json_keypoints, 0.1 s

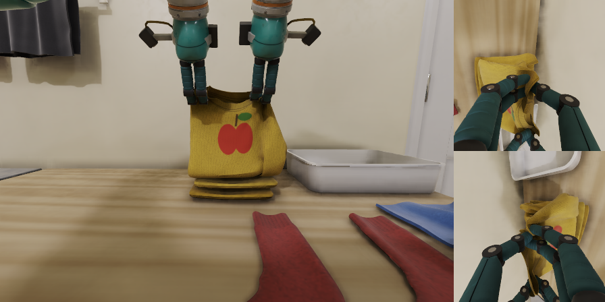R 606 -66 995, 66 0 -75, -75 0 -66, 0, tips 0 -4 143, 12 9 146, -12 -1 142. L 607 58 991, 66 1 -75, 75 0 66, 0, tips 0 7 143, 12 -7 145, -12 -6 144. Base. Head 0 9. Camera 185 0 940, 99 0 -15, 0 -100 0
{"right": {"points": [526.8, -66.2, 1085.1, 613.7, -66.4, 1001.6, 598.7, -66.4, 988.4], "thumb": [0.0, -3.7, 143.1], "index": [11.5, 8.6, 146.2], "middle": [-11.5, -0.8, 142.3]}, "left": {"points": [528.0, 57.3, 1081.7, 614.5, 58.2, 997.9, 599.4, 58.1, 984.7], "thumb": [0.0, 6.8, 142.9], "index": [11.5, -6.8, 144.8], "middle": [-11.5, -6.1, 143.6]}, "base": [0.0, 0.0, 0.000], "head": [0.000, 0.149]}

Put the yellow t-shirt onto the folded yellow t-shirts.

{"right": {"points": [540.6, -65.2, 1079.7, 626.8, -65.4, 995.6, 611.5, -65.4, 982.3], "thumb": [0.0, 10.3, 134.6], "index": [11.5, -8.4, 138.2], "middle": [-11.5, -6.0, 139.8]}, "left": {"points": [542.5, 58.1, 1076.2, 628.5, 58.2, 991.8, 613.3, 58.0, 978.8], "thumb": [0.0, -8.0, 134.8], "index": [11.5, 5.1, 139.2], "middle": [-11.5, 2.8, 139.4]}, "base": [-0.1, 0.0, 0.000], "head": [0.000, 0.152]}
